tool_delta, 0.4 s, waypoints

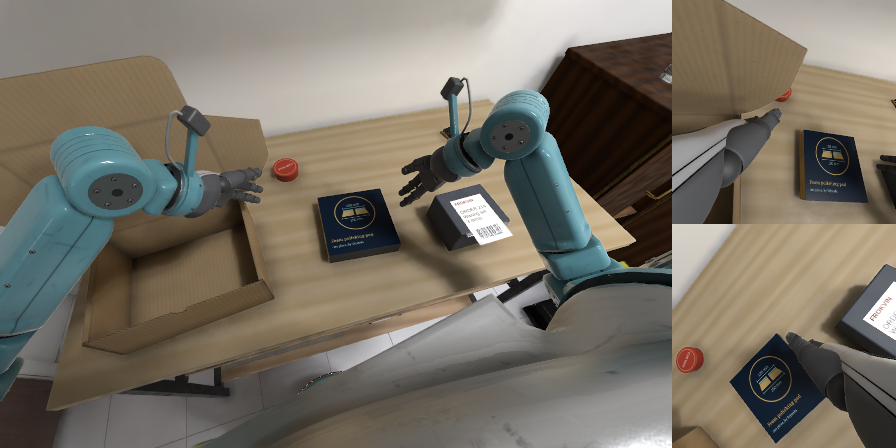R 88 378 335, -90 44 -4, 40 85 36, 30, tips 56 104 75, 26 143 97, 5 153 102. L -98 353 263, 82 58 -5, 37 -59 -72, 30, tips 55 -104 74, 27 -144 97, 4 -153 102. Base. Camera 534, 0 83 56, 100 0 0

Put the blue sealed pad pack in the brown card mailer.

R500500500500500500499t500500500i500500499m500500500 L549493562504528456501t500500500i500500500m500500500
